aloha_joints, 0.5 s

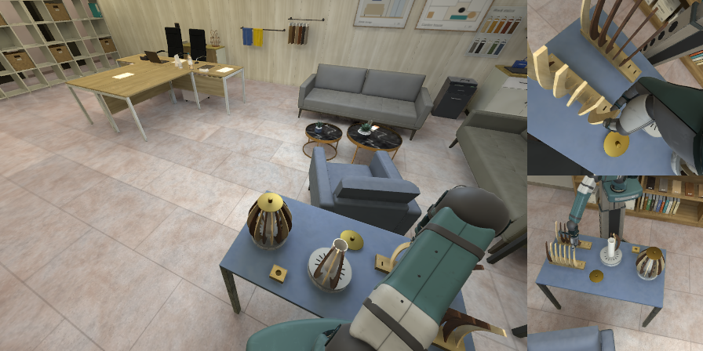R joints 52 54 83 43 156, 429 -477 1042, 53 -29 -80, -70 38 -60, 6, tips 15 32 124, 15 63 125, 6 44 73. Torso joints 861. Base. Camera 24 168 1820, 75 -4 -66, -6 -100 0
[0.912, 0.948, 1.448, 0.746, 2.725, 0.06, 0.015, 0.032, 0.124, 0.015, 0.063, 0.125, 0.006, 0.044, 0.073, 0.861, 0.000, 0.000, 0.000]

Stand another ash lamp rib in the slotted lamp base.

[0.912, 0.927, 1.453, 0.760, 2.725, 0.00, 0.016, 0.044, 0.121, 0.017, 0.052, 0.122, 0.006, 0.044, 0.068, 0.861, 0.000, 0.000, 0.000]
